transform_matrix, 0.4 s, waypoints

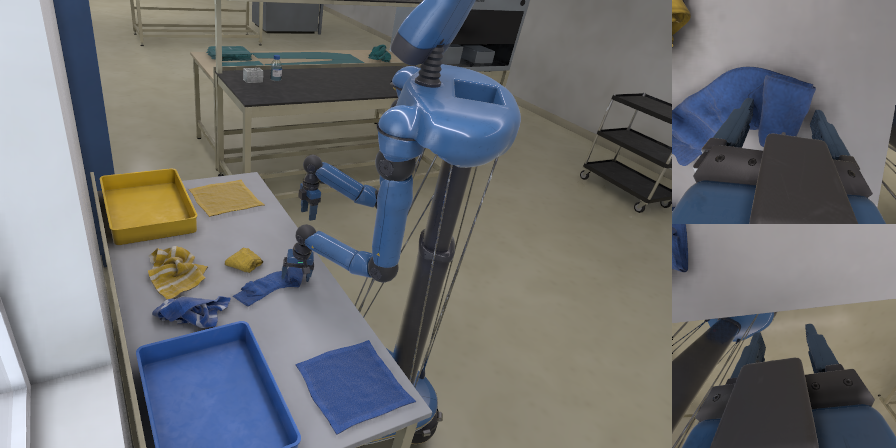R 395 -204 973, 0 0 -100, 66 -75 0, 59. L 374 57 845, 14 -14 -98, -96 -27 -10, 83. Base. Camera 77 1511 2045, 10 -84 -54, -98 -18 11
right matrix: 0.751 0.660 -0.002 0.395 0.660 -0.751 0.000 -0.204 -0.001 -0.001 -1.000 0.973; gripper: 0.059
left matrix: 0.251 -0.957 0.144 0.374 -0.952 -0.271 -0.141 0.057 0.174 -0.102 -0.979 0.845; gripper: 0.083
base: 0.000 0.000 0.000

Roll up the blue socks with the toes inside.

left matrix: 0.249 -0.956 0.159 0.378 -0.953 -0.271 -0.137 0.058 0.174 -0.117 -0.978 0.842; gripper: 0.066
